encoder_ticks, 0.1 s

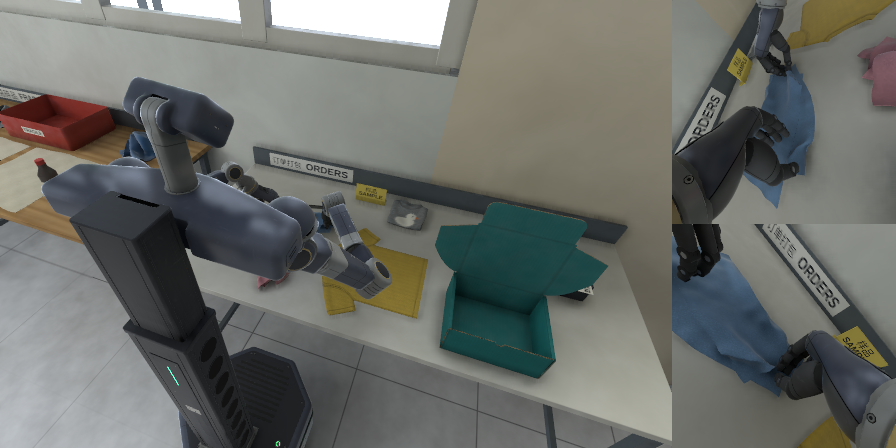R joints 47 49 -81 92 37 -61 19, 547 -134 14, 2 1 -100, 93 37 2, 1, tips 16 39 123, 21 54 124, 4 57 124, -13 52 121, -28 54 109. L joints 43 47 -72 89 63 -69 -30, 503 89 30, 1 -2 -100, -48 88 -2, 43, tips 15 -17 124, 21 -75 126, 4 -75 125, -13 -74 122, -28 -78 110. Torso joints 546. Base. Camera -417 -473 923, 72 22 -66, 33 -94 4
2583,2602,1126,3090,2468,1354,2261,1,16,39,123,21,54,124,4,57,124,-13,52,121,-28,54,109,2540,2579,1234,3060,2770,1266,1710,43,15,-17,124,21,-75,126,4,-75,125,-13,-74,122,-28,-78,110,546,0,0,2048

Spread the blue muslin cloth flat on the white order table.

2583,2601,1125,3088,2468,1354,2260,0,16,42,122,21,51,123,4,57,124,-13,52,121,-28,55,109,2532,2596,1248,3047,2814,1249,1665,48,15,-16,124,21,-78,125,4,-78,125,-12,-79,122,-28,-81,109,546,0,0,2048
